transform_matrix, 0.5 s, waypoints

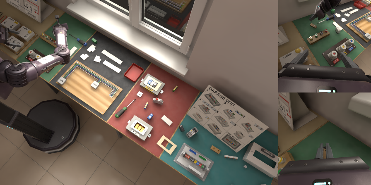R 711 -3 69, 61 44 -66, 58 -81 0, 8. L 428 178 168, 42 -57 -71, -81 -59 0, 110. Base. Camera -200 -992 1508, 36 12 -92, 33 -94 1
right matrix: 0.532 0.583 0.614 0.711 0.383 -0.813 0.439 -0.003 0.755 0.002 -0.656 0.069; gripper: 0.008
left matrix: 0.415 -0.808 0.418 0.428 -0.571 -0.589 -0.572 0.178 0.708 -0.001 -0.706 0.168; gripper: 0.110
base: 0.000 0.000 0.000

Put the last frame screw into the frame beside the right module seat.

right matrix: 0.500 0.641 0.582 0.645 0.420 -0.767 0.485 -0.043 0.757 0.002 -0.653 0.117; gripper: 0.005
left matrix: 0.509 -0.665 0.547 0.504 -0.461 -0.747 -0.480 0.120 0.727 -0.008 -0.686 0.149; gripper: 0.040
